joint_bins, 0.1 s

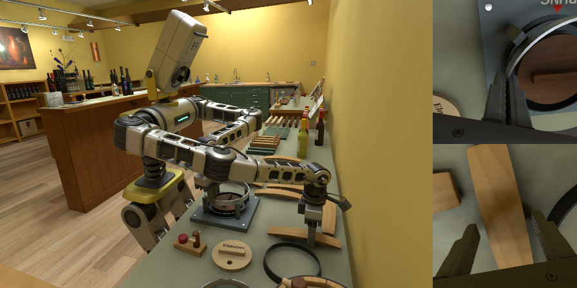R joints 76 3 -88 32 82 -78 -149, 592 -90 27, 0 0 -100, -1 -100 0, 62. L joints 84 -8 -98 102 83 -90 96, 258 -91 96, 3 11 -99, 26 96 11, 2. Torso joints 416. Base. Camera 571 -791 554, -36 88 -31, 93 37 -5

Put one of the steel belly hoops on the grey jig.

128 127 128 126 128 128 127 144 128 128 128 128 128 128 128 0 128 128 128 128
